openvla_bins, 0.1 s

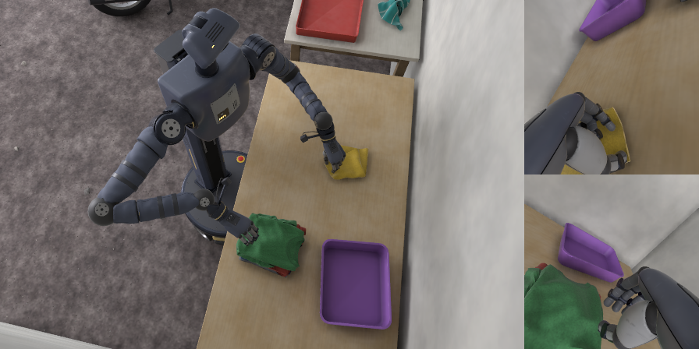R -44 209 1475, 29 56 78, 83 26 -50, 20, tips 15 29 124, 21 65 126, 4 65 125, -13 64 121, -27 66 109. L 292 -33 1783, 5 49 87, -47 -76 46, 19, tips 15 -23 124, 15 -70 125, 6 -44 74, -10 -40 66, -22 -39 60. Base. Camera 2382, -2 -45 -89

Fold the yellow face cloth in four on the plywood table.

128 128 128 128 128 128 53 128 128 128 128 128 128 128 128 128 128 128 128 128 128 128 128 129 130 128 128 128 50 128 128 128 128 128 128 128 128 128 128 128 128 128 128 128 128 128 128
